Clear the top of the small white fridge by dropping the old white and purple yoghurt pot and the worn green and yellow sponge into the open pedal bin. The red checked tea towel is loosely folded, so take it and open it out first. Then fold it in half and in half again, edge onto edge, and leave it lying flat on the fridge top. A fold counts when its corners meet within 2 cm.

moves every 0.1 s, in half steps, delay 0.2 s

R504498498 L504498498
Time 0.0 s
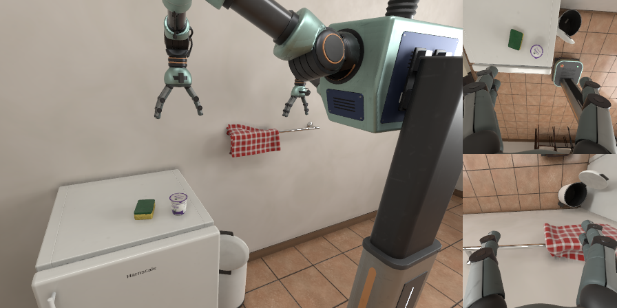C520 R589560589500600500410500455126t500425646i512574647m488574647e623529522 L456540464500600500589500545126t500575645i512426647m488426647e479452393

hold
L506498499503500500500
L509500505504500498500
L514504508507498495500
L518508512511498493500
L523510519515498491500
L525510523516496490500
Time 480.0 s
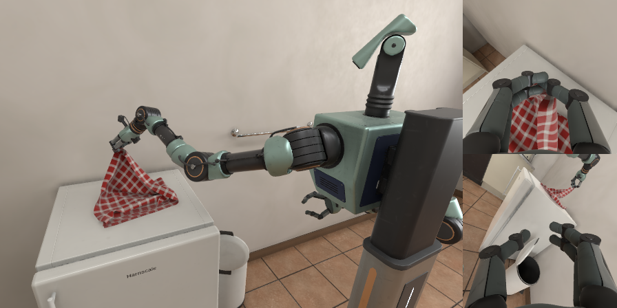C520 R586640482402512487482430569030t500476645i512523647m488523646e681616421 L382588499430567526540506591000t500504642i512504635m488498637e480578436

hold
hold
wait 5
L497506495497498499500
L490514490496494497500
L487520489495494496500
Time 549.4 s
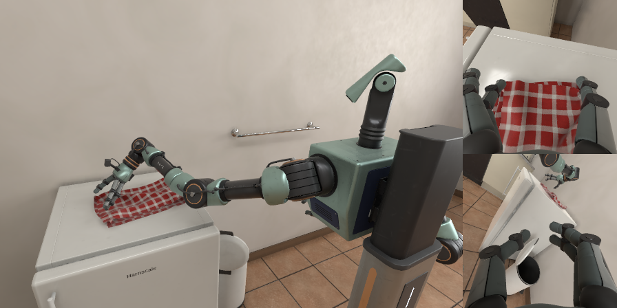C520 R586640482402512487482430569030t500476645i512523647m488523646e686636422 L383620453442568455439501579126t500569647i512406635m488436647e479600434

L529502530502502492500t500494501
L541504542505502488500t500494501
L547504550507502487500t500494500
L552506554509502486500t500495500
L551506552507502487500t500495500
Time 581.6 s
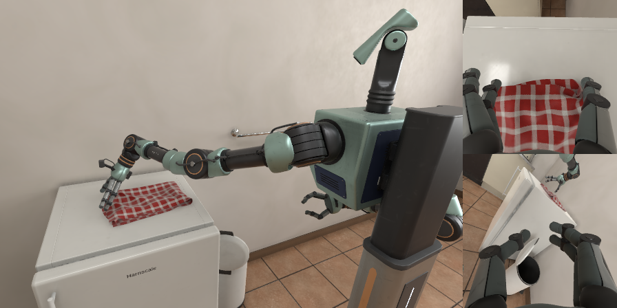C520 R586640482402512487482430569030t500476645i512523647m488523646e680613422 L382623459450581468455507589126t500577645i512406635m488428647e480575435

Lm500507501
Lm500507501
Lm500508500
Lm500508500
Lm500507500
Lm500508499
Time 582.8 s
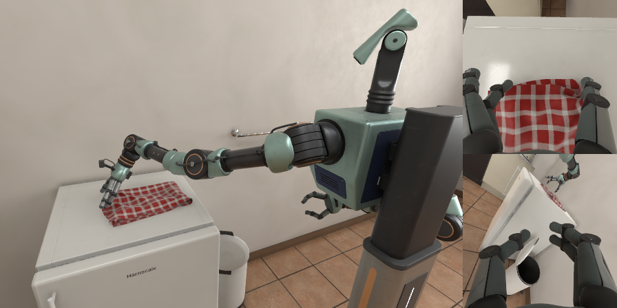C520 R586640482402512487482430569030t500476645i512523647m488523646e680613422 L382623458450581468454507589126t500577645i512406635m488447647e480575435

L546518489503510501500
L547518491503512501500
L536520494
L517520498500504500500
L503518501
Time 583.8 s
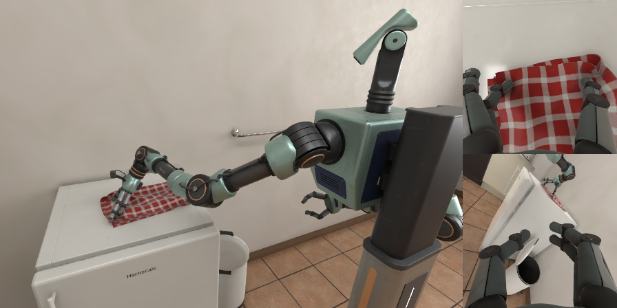C520 R586640482402512487482430569030t500476645i512523647m488523646e680613422 L392633457447581474462505592126t500577645i512406635m488447646e484591421

L502502499
hold
hold
L502502499499500498500
L502504499497500499500
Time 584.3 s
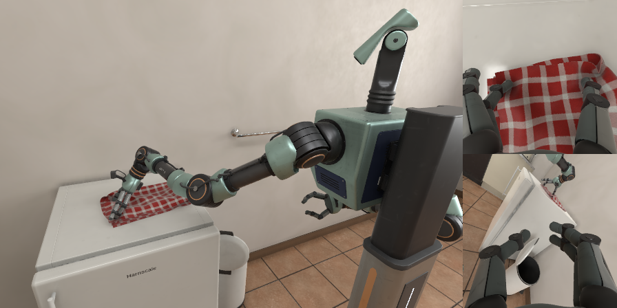C520 R586640482402512487482430569030t500476645i512523647m488523646e680613422 L392633457447581474462505592126t500577645i512406635m488447646e484591421

L502502499497500499500
hold
hold
Lm500494500
Lm500491500
hold
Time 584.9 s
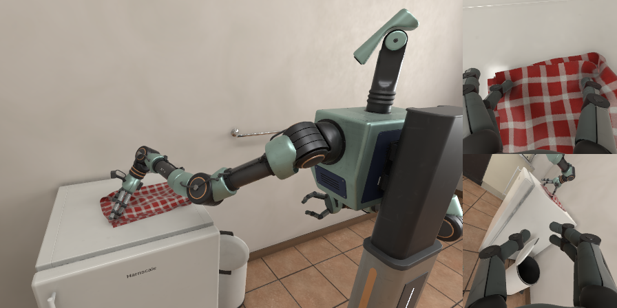C520 R586640482402512487483430569030t500476645i512523647m488523646e680613422 L392633457448581473462507592126t500577645i512406635m488447646e484591422

Lm500492500
Lm500493500
hold
hold
hold
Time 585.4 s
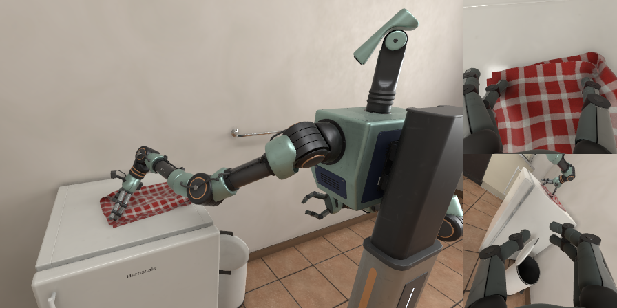C520 R586640482402512487483430569030t500476645i512523647m488523646e680613422 L392633457447581473462507592126t500577645i512406635m488436647e484591422

hold
L503498496505500502500
L503494496512500505500
L503490494515500508500
L504490495517500507500
L503490496
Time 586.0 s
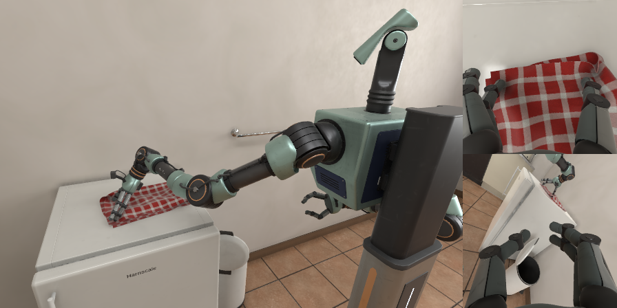C520 R586640482402512487482430569030t500476645i512523647m488523646e680613422 L392633457446581477462501593126t500577645i512406635m488434646e484593417

L502488499
L503488501
hold
hold
L504492498
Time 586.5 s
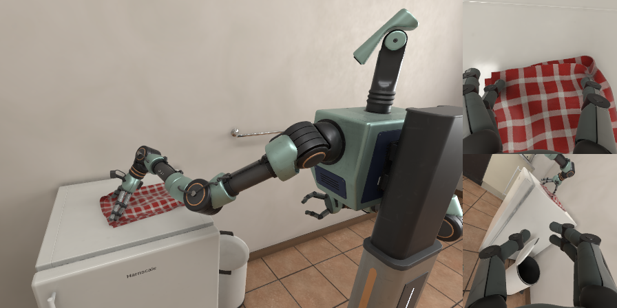C520 R586640482402512487482430569030t500476645i512523647m488523646e680613422 L392630457444581482462495592126t500577645i512406635m488434646e483592413

L502484499
L502472499
L502462499
L502458499
L504460498
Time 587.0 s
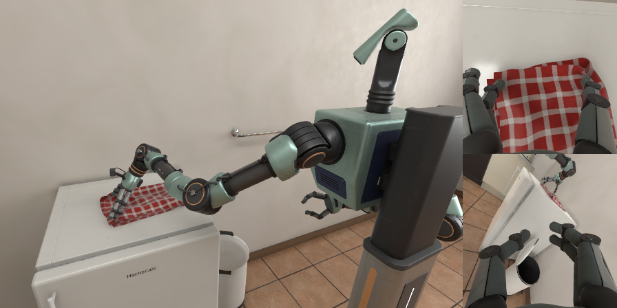C520 R586640482402512487482430569030t500476645i512523647m488523646e680613422 L392627457444581482462494592126t500577645i512406635m488434646e482591413

L502472499
L502488499
hold
hold
hold
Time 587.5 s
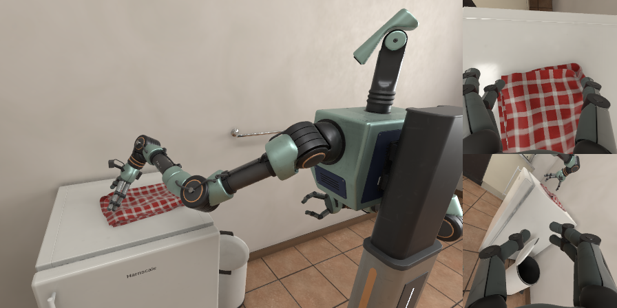C520 R586640482402512487482430569030t500476645i512523647m488523646e680613422 L392620456444581482462495592126t500577645i512406635m488434646e481590413

Lt500498501i500494496m500509500
Lt500501498i500491493m500512501
Lt500501499m500512501
Lt500501499m500510500
Lt500497500
Lt500498500
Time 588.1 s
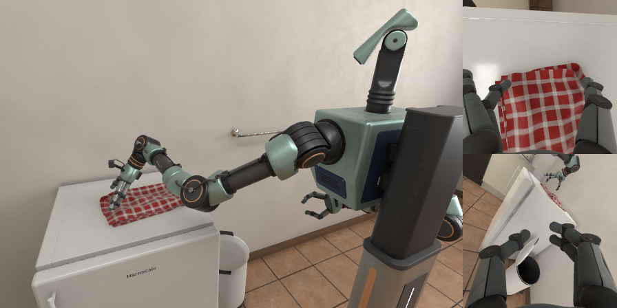C520 R586640482402512487482430569030t500476645i512523647m488523646e680613422 L392621457444581482462495592126t500578644i512397629m488447647e481590413

Lt500497501
Lt500496501
hold
Lt500496501
Lt500495501
Lt500495501
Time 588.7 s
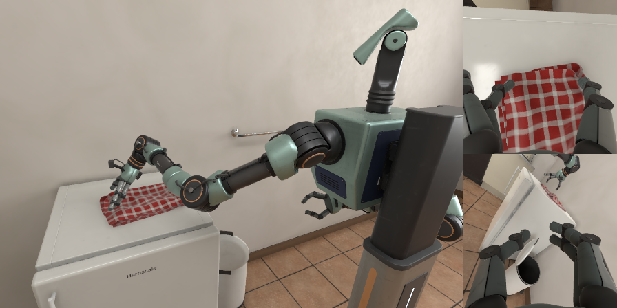C520 R586640482402512487482430569030t500476645i512523647m488523646e680613422 L392621457444581482462495592126t500571645i512397628m488450647e481590413

L504496498500502500500t500495501
L512498496500514496500t500495500
L519500492497528490500t500495500
L524500489496534488500t500495500
L525502491495534487500t500494500
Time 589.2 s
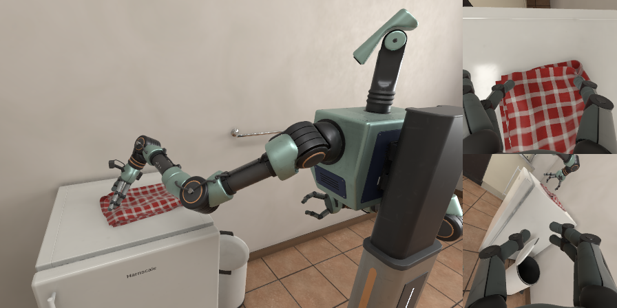C520 R586640482402512487482430569030t500476645i512523647m488523646e680613422 L394621456445582487471496596123t500563646i512397628m488450647e480589408

L523502492493534488500t500494500
L523502492493534488500t500494500
L523502492495534487500t500494499
L523500492495534487500t500494499
L523500492495534487500t500494499
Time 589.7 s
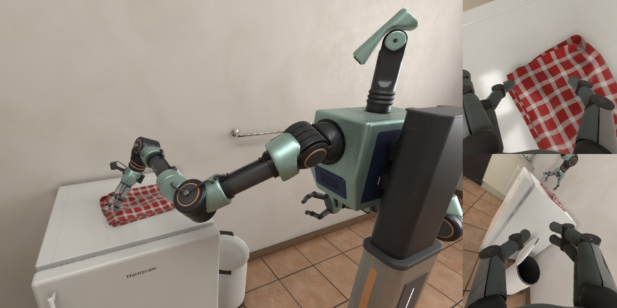C520 R586640482402512487482430569030t500476645i512523647m488523646e680613422 L400622454452588498502503600114t500554646i512397628m488450647e479585396

L523500492495536487500t500494499
L523502492496534488500
L523502492496534488500
L521502493495534487500
L521502493495534487500
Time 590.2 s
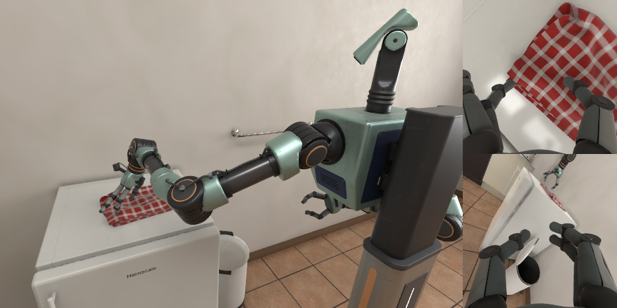C520 R586640482402512487482430569030t500476645i512523647m488523646e680613422 L406624453463593507533506594106t500547645i512397628m488450647e477579387

L523502492495534487500t500501500
L523502492495534487500
L521502493495534487500
L521502493495534487500
L523502492495534487500
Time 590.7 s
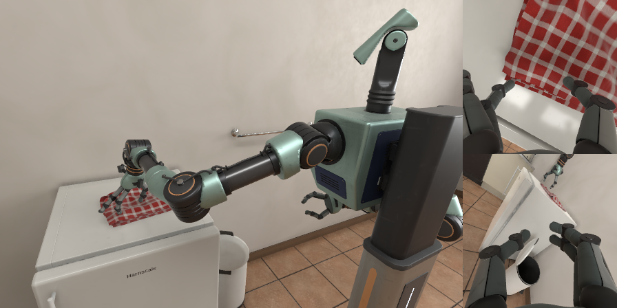C520 R586640482402512487482430569030t500476645i512523647m488523646e680613422 L411625451478597512561504579106t500547645i512397628m488450647e476575384

L521502493494532489500
L515500494496520493500
hold
hold
L502496499500500500500
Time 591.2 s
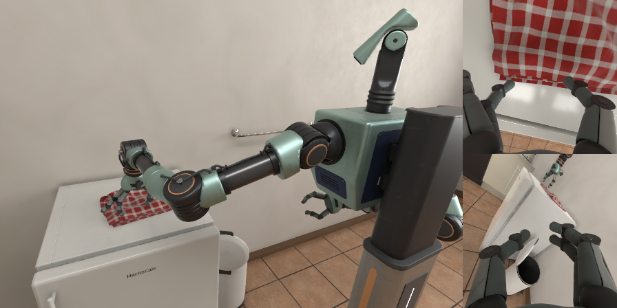C520 R586640482402512487482430569030t500476645i512523647m488523646e680613422 L415626450488598513577501564106t500547645i512397628m488450647e476574384

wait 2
L501510502
L501524502
L501530502
L501528502
L501518502
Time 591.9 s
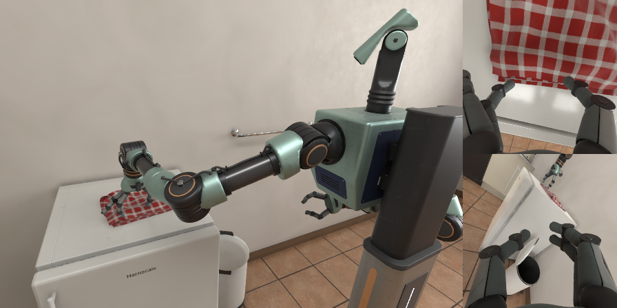C520 R586640482402512487482430569030t500476645i512523647m488523646e680613422 L415630450488599513577501564106t500547645i512397628m488450647e477577386

L503508501
L504504498
L504504498
L502502499
hold
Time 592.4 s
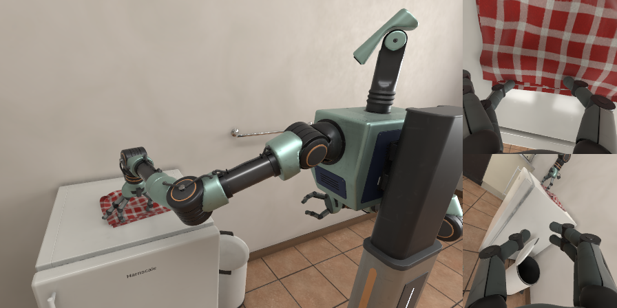C520 R586640482402512487482430569030t500476645i512523647m488523646e680613422 L415634451488598513577501564106t500547645i512397628m488450647e477579387

hold
L502502499503500496500
L501502497506500494500
L502502499504500495500
hold
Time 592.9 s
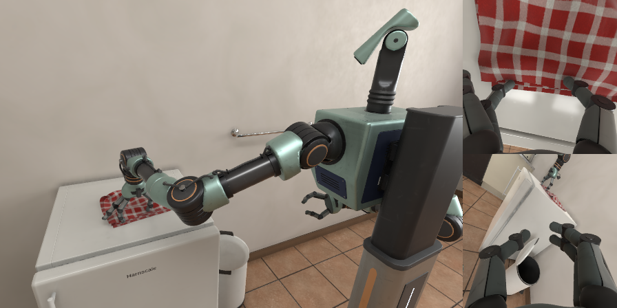C520 R586640482402512487482430569030t500476645i512523647m488523646e680613422 L415634451489598514577499564107t500547645i512397628m488450647e477579387

hold
hold
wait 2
L504504498500500500500
L504506498498500501500
hold
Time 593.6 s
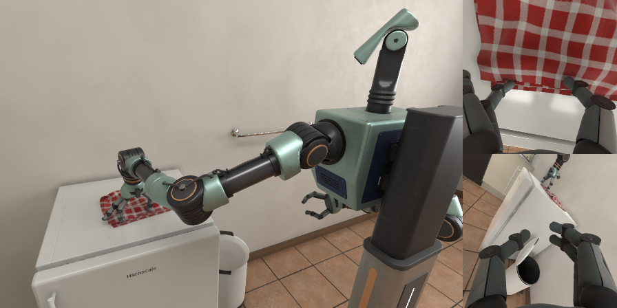C520 R586640482402512487483430569030t500476645i512523647m488523646e680613422 L415634451491598515577498564107t500547645i512397628m488450646e477579387

hold
Lt500513501
L502504499t500515501
hold
hold
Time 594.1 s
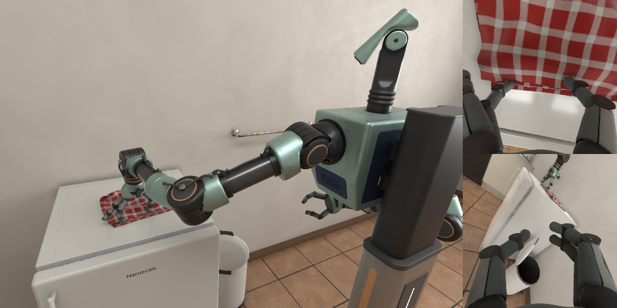C520 R586640482402512487483430569030t500476645i512523647m488523646e680613422 L415634451490598514577499564111t500552646i512397628m488450646e477579387

hold
hold
hold
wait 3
L504500500496500505500
L505496502492500511500
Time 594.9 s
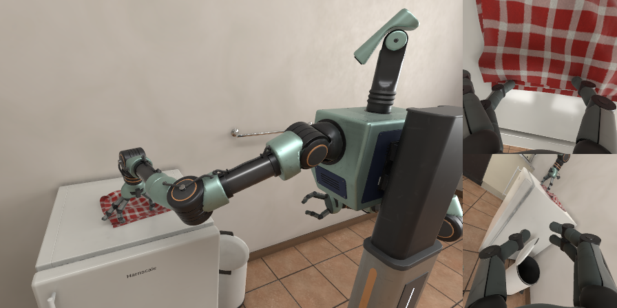C520 R586640482402512487483430569030t500476645i512523647m488523646e680613422 L415634451490598514577499564121t500561646i512397628m488451646e477579387

L505492502489500513500
L505490502487500514500
L506490503487500514500
L505490502490500515500
L503492501492500511500
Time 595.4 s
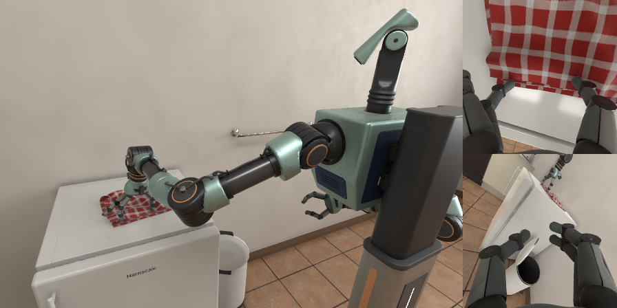C520 R586640482402512487482430569030t500476645i512523647m488523646e680613422 L415632451479598505576513563121t500562646i512397628m488451647e478581387

hold
hold
hold
L502496499
L502490499
L502482499
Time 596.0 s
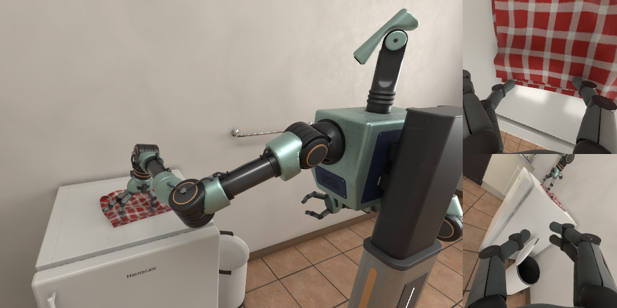C520 R586640482402512487482430569030t500476645i512523647m488523646e680613422 L415631451475597502576518563122t500563646i512397628m488451647e478582387

L503474501
L504470500
L504472498
L504482498
hold
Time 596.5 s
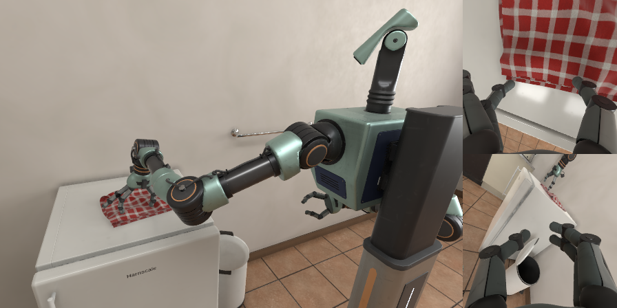C520 R586640482402512487482430569030t500476645i512523647m488523646e680613422 L415625451475597502576519563122t500562646i512397628m488451647e477579387

hold
L490500494507500492500
L479502486516500483500
L473500483518498479500
L474500485518498479500
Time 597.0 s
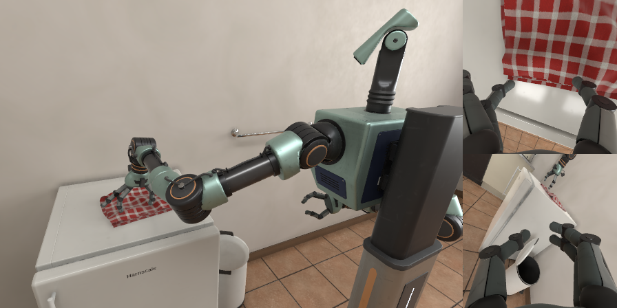C520 R586640482402512487482430569030t500476645i512523647m488523646e680613422 L413625450481598507576511564122t500562646i512397628m488451647e476577387

L474502485518500479500
L477504487516500480500
L486512491513500486500
L496518497507500492500
L501518497504500495500
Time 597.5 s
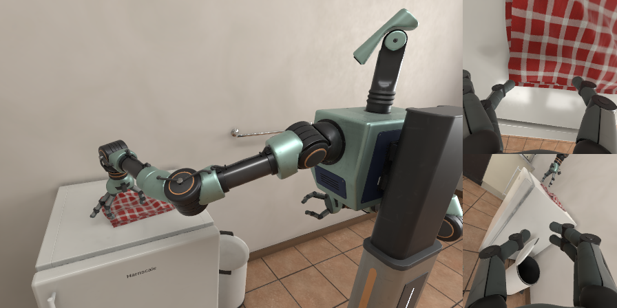C520 R586640482402512487482430569030t500476645i512523647m488523646e680613422 L407627447499598522576487564122t500562646i512397628m488451647e475576392

L504518498503500496500
L503514496
L502508499
hold
hold
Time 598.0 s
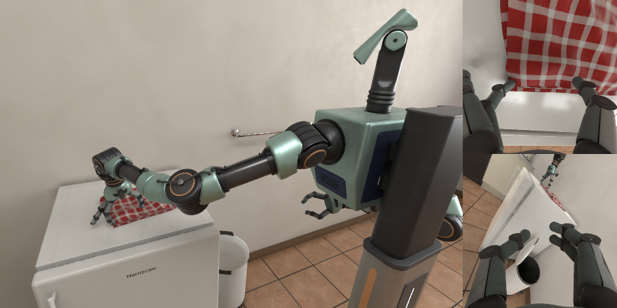C520 R586640482402512487482430569030t500476645i512523647m488523646e680613422 L406632447502597524576483563121t500562646i512397628m488451647e475578394

L502502499502500499500
hold
hold
L503496501
L503490501
L503480501
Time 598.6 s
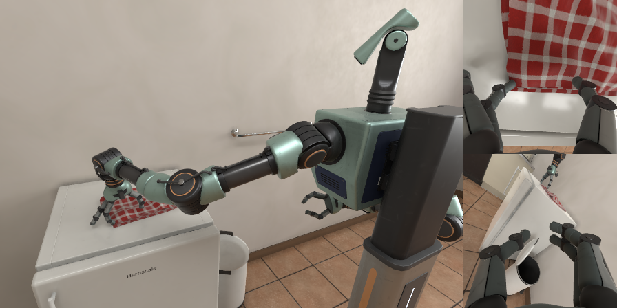C520 R586640482402512487482430569030t500476645i512523647m488523646e680613422 L406632446501597524576483563121t500562646i512397628m488452646e475578394

L504472498
L504464495
L504462495
L504462495
L504464495
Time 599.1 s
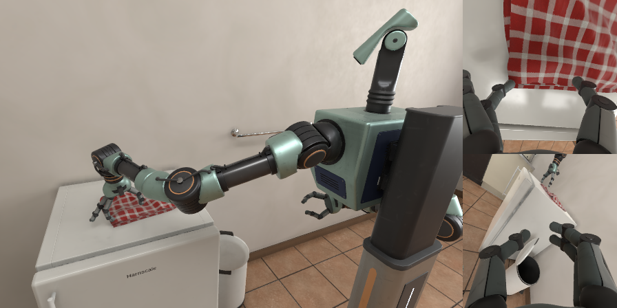C520 R586640482402512487482430569030t500476645i512523647m488523646e680613422 L407626446502597524575483563121t500562646i512397628m488451647e474575392

L504476498
L504490498
hold
hold
L504474498t500502500i500528517m500486500
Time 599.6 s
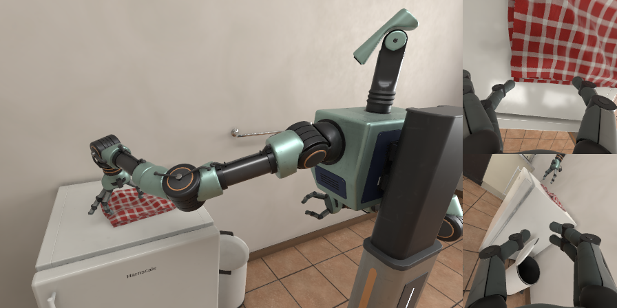C520 R586640482402512487482430569030t500476645i512523647m488523646e680613422 L407620446502597524575483563121t500562646i512397628m488451647e474573391

L502448495t500503500i500538519
L502424490t500500501i500528516m500492500
L502414483t500501500i500512505m500496500
L502404474t500499500i500507501m500498500
L501404468i500504500
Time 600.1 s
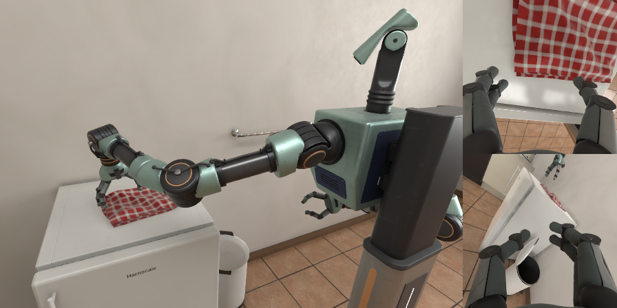C520 R586640482402512487482430569030t500476645i512523647m488523646e680613422 L407609444502597524576483563113t500564646i512428647m488439647e473569390

L501410459i500504500
L501420456i500504500
L500436457t500501500
L501454463t500494501i500504501m500505501
L502476478t500482502i500511502m500514502
